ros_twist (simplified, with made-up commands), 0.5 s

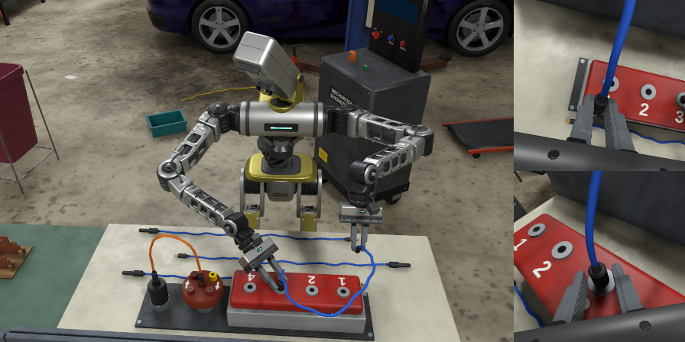R 600 6 147, 55 63 -54, 76 -65 1, 32. L 562 225 264, 42 -1 -91, -1 -100 0, 14. Base. Camera 1490 17 1185, -81 -6 -58, -6 100 -2

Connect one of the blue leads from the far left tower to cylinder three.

right_twist: {linear: {x: -0.090, y: -0.136, z: 0.068}, angular: {x: -0.14, y: 0.05, z: 0.05}}
right_gripper: {position: 0.035}
left_twist: {linear: {x: -0.022, y: -0.077, z: 0.006}, angular: {x: 0.01, y: 0.00, z: -0.01}}
left_gripper: {position: 0.000}
cmd_vel: {linear: {x: 0.000, y: 0.000}, angular: {z: 0.000}}
